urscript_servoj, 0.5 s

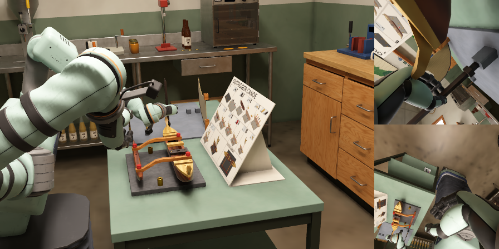R joints 99 130 -57 96 -67 132 -93, 339 -385 382, 34 93 -15, -28 -5 -96, 20, tips 13 23 105, 20 56 106, 5 56 105. L joints 89 94 -93 118 45 -114 68, 539 529 136, 0 99 -11, -100 0 1, 5, tips 13 -30 105, 20 -48 105, 5 -47 105. Torso joints 134. Base. Camera 318 -1127 626, 17 93 -32, 98 -19 -5
servoj([1.7341, 2.2708, -0.9877, 1.6798, -1.1626, 2.3103, -1.6189]) # right
rq_move(192) # right
set_thumb([0.013, 0.023, 0.105]) # right
set_index([0.020, 0.056, 0.106]) # right
set_middle([0.005, 0.056, 0.105]) # right
servoj([1.5544, 1.6382, -1.6168, 2.0532, 0.7871, -1.9866, 1.1845]) # left
rq_move(239) # left
set_thumb([0.013, -0.030, 0.105]) # left
set_index([0.020, -0.048, 0.105]) # left
set_middle([0.005, -0.047, 0.105]) # left
set_torso([0.134])
set_base([0.000, 0.000, 0.0000])

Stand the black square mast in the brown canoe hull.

set_thumb([0.012, 0.024, 0.104]) # right
set_index([0.020, 0.056, 0.105]) # right
set_middle([0.006, 0.056, 0.106]) # right
servoj([1.5685, 1.6517, -1.6026, 2.0620, 0.8001, -1.9846, 1.1594]) # left
rq_move(255) # left
set_thumb([0.014, -0.042, 0.100]) # left
set_index([0.019, -0.043, 0.103]) # left
set_middle([0.005, -0.041, 0.103]) # left
